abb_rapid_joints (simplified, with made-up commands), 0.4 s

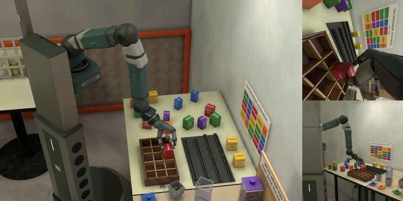R joints 77 60 117 -46 -49, 160 -514 105, -37 -44 -82, 76 -65 1, 22, tips 16 20 124, 15 70 126, 6 44 66. Torso joints 777. Base. Camera -827 -1345 1356, 58 55 -60, 68 -73 -2
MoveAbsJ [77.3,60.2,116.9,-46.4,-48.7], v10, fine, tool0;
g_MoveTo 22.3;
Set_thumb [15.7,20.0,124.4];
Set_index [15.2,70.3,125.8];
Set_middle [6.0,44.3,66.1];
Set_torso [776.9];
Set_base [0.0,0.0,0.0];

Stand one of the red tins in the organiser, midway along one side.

MoveAbsJ [77.2,64.9,113.7,-47.9,-48.7], v80, fine, tool0;
g_MoveTo 7.2;
Set_thumb [15.3,26.4,123.6];
Set_index [15.5,64.9,124.4];
Set_middle [6.0,44.3,66.0];
